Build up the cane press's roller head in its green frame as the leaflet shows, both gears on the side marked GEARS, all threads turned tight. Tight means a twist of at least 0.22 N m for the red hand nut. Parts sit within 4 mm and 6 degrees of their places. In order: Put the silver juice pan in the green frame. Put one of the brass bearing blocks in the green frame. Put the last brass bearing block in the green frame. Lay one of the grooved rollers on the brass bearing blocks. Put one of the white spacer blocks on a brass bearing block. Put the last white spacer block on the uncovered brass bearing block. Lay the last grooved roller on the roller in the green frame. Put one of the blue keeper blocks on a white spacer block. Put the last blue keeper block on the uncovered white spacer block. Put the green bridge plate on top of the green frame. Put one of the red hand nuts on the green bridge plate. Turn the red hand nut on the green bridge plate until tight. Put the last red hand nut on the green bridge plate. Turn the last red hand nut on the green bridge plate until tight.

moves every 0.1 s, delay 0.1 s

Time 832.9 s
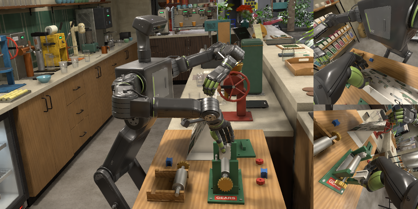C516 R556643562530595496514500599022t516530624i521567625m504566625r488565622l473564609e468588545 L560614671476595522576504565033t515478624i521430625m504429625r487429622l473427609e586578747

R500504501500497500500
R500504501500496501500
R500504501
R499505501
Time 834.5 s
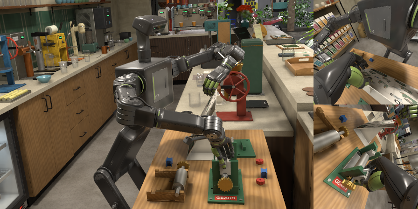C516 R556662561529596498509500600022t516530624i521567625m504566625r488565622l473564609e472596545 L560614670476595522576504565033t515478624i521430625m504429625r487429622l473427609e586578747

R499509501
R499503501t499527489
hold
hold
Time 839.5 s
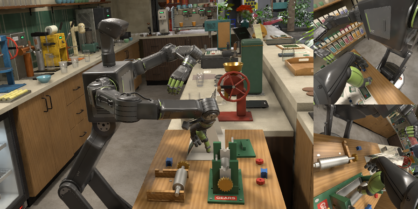C516 R537650581520597511450500587064t515508624i521586625m504587625r487587621l473588609e471590540 L515614686471595513552504585033t515478624i521430625m504429625r487429622l473427609e516578767

R475521501495471506500 L499499501
R474520501494471505500
R473520501494472505500
R474520501493472504500
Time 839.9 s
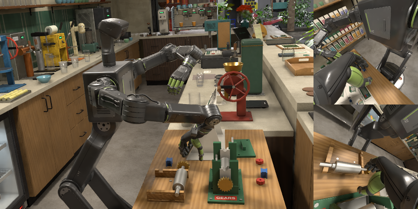C516 R526659581507599509418501558065t515507624i521586625m504587625r487587621l473588610e477592544 L515614686471595513552504585033t515478624i521430625m504429625r487429622l473427609e516578767

R475521501493472503500e510502507
R477521502494475502500e510503507
R483520501495483502500e508504506
R489517501497490501500
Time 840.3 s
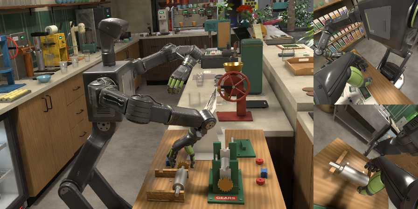C516 R515670582500600501402500521065t515507624i521586625m504587625r487587621l473588610e481594546 L515613686471595513552504585033t515478624i521430625m504429625r487429622l473427609e516578767

R495508501
R498502500
hold
hold
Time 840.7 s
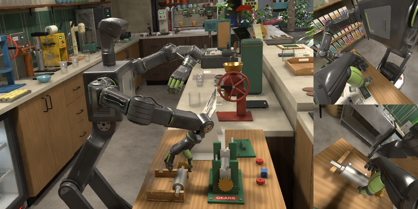C516 R514672582500600500401500517065t515507624i521586625m504587625r487587621l473588610e481595547 L515614686471595513552504585033t515478624i521430625m504429625r487429622l473427609e516578767

hold
hold
hold
R500499500
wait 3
R498507501
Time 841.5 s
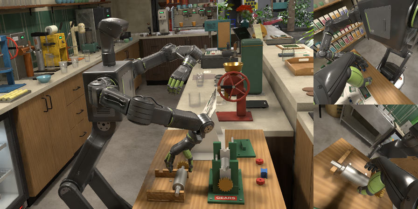C516 R514672581500600500401500517065t515507624i521586625m504587625r487587621l473588610e481595547 L515613686471595513552504585033t515478624i521430625m504429625r487429622l473427609e516578767

R497516502
R497523501
R498525500
R498523500500499500500
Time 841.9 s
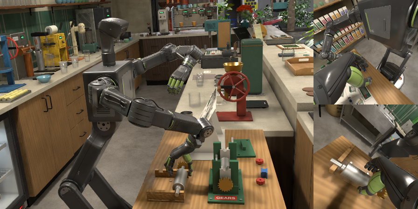C516 R514680582500600500402500517065t515507624i521586625m504587625r487587621l473588610e483600548 L515613686471595513552504585033t515478624i521430625m504429625r487429622l473427609e516578767

R499517500
R499509501
hold
hold
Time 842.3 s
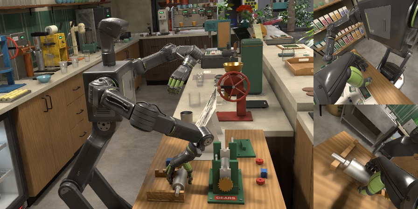C516 R514687582500600500401500517065t515507624i521586625m504587625r487587621l473588610e484602549 L515613686471595513552504585033t515478624i521430625m504429625r487429622l473427609e516578767

hold
Rt500505500i500495500m500495500r500495500l499498500 Lt500504500i500496500m500496500r501496500l500496500
Rl499498500
Rt500505500i500495500m500495500r500495500l499499499
Rt500504500i500495500m500495500r500495500l499502499 Lr500499500
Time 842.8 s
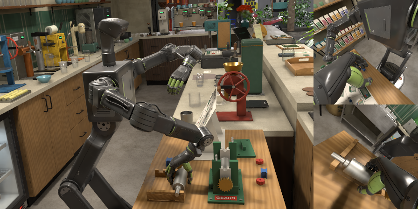C516 R514687582500600500401500517058t515510625i521583625m504583625r487583621l473584611e484602549 L515613686471595513552504585039t515480624i521427625m504426625r488426622l473424609e516578767

Rt500504500i500495500m500495500r500495500l499503498
Rt500504500i500495500m500495500r500495500l499507498
Rt500504500i500495500m500495500r500495500l499508498
Rt500504500i500495500m500495500r500495500
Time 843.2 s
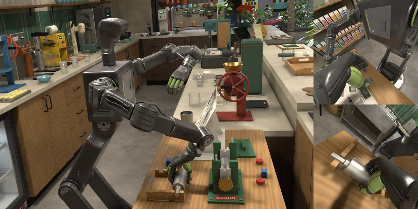C516 R514687582500600500401500517046t515515625i521576626m504577625r487577621l473584611e484602549 L515613686471595513552504585041t515481624i521426625m504425625r488425622l473423609e516578767

Rt500504500i500495500m500495500r500495500
Rt500501500i500494500m500495500r500501500
R500499500t500506499i500497499m500499500r500499500
Rt501521496i500490498m500496499r500497500
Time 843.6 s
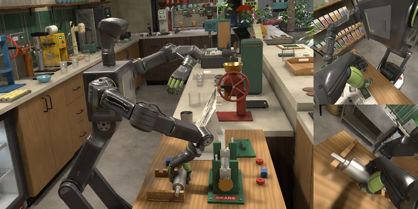C516 R513687582500600500401500516040t515517625i521572626m504572626r487575622l472590609e484602549 L515613686471595513552504585041t515481624i521426625m504425625r488425622l473423609e516578767

R500499500t503534490i500483495m501492497r501496499l500499500
Rt504537487i500480494m501490496r501494499
R499493500t504536487i499478493m501488496l500498500 L497504496499503499500
R498483500l500498501 L495513490498508496500
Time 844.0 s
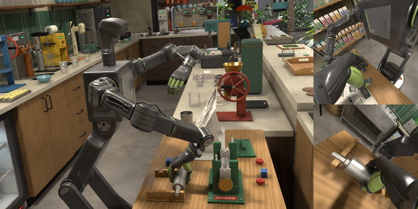C516 R514687582500600500401500516034t516522624i521571625m504572625r488574622l472589609e484602549 L515614686471595513552504585041t515481624i521426625m504425625r488425622l473423609e516578767

R500472501500499500500r500494499l500497501 L493526480496515494500
R501467501500497499500t503535488l500498500 L490539470494522491500
R504460501500491499500t502534488r500494499l500501500 L489548465492527490500e526519461
R508456501500483499500l500501500 L489552463490529490500e524522457
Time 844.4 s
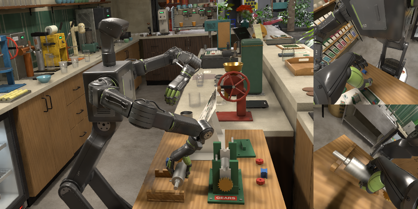C516 R514678582500600500401500513034t517522624i520572625m504571625r487573622l472586610e483599548 L512627675484598513573503568041t515481624i521426625m504425625r488425622l473423609e522582758

R512455502500476498500e510478507 L490552463488529491500e521527453
R514456502500471498500e512474510 L490552463487529493500e517533455
R515455502500469497500t500535487l500501500e511466512 L490552464487529494500e512534453
R515457502500468497500e509464513 L490553464487529495500e507535453
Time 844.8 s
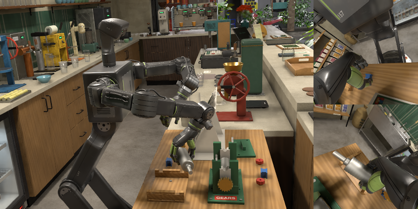C516 R520661581503600501403503475034t517522624i520571625m504571625r487572622l472587610e485590549 L509651658498600499595502530041t515481624i521426625m504425625r488425622l473423609e531593739

R514459501500468498500e506466512 L491551465486529496500e502537455
R515463501501468498500e503474509 L492550466486528498500e497538457
R515472501501469498500e501483506 L493544473488522499500e494533464
R516480501502469498500e500489503 L495533483492514500500e494523477
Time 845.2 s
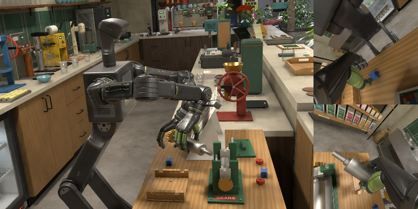C516 R527647581505600505426507433034t516522624i520571625m504571625r487572622l472588610e487576553 L505673642497598481599501489041t515481624i521426625m504425625r488425622l473423609e532609719

R516486501502469498500e499494501 L498520493496507500500
R516489501502468498500e497495499
R515491501502468499500e496496498 L499500502
R515493501502468499500e495497497
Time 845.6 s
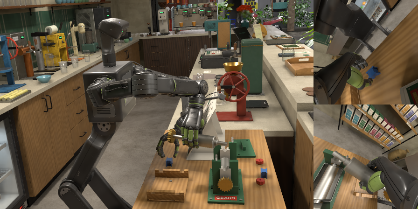C516 R535643581503599511470512405034t516522624i520572625m504571625r487572622l472588610e486573553 L504681638494597476598501479041t515481624i521426625m504425625r488425622l473423609e530616713

R516494501502468499500e494499495
R516494500502468499500e494499495
R516494501503469500500t500534488m500488496r501493498l500501500e493504493 L499499501
R516494501503469501500e492505492
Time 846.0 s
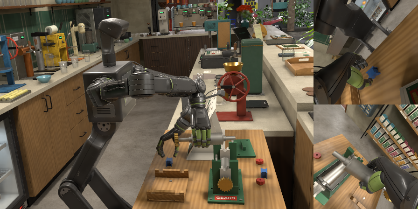C516 R542643581498599515511515402034t516523624i520572625m504571625r487572622l472588610e483573551 L505680638495597476598500480041t515481624i521426625m504425625r488425622l473423609e530615713

R517494501502468500500e493505493
R517495501502468500500e494504494
R516498502502468501500e497506496
R516499502502468501500e498505497
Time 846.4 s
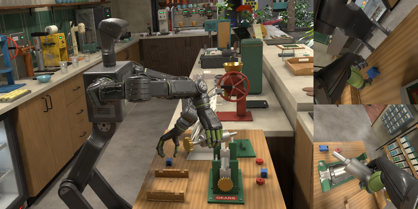C516 R550644581487598516559520422034t516522624i520572625m504571625r488572622l472588609e480576548 L504681638495597476598500480041t515481624i521426625m504425625r488425622l473423609e530616713

R517500502502468501500e499505498
R517502501501468502500e502507500
R516504502501469502500e505508502
R515504503501470502500e506507503
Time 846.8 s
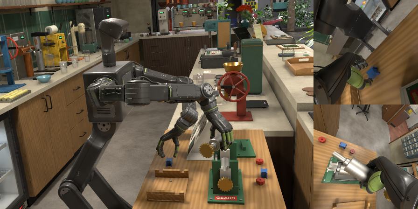C516 R556647581479597511585524453034t516522624i520572625m504571625r488572622l472588609e480578547 L505681638495597476598500480041t515481624i521426625m504425625r488425622l473423609e530616713

R512506503501475501500e508509504
R508508503500483500500e506509503
R504506502500491500500e505506503
Re503503502
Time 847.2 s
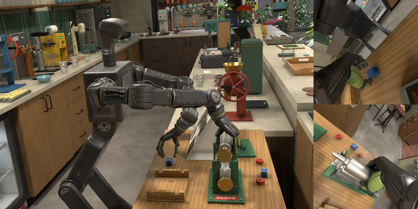C516 R561652581474596504595526482032t515524624i520571625m504571625r488572622l472588609e482582548 L505681638495597476598500480041t515481624i521426625m504425625r488425622l473423609e530616713

hold
hold
hold
R499494502
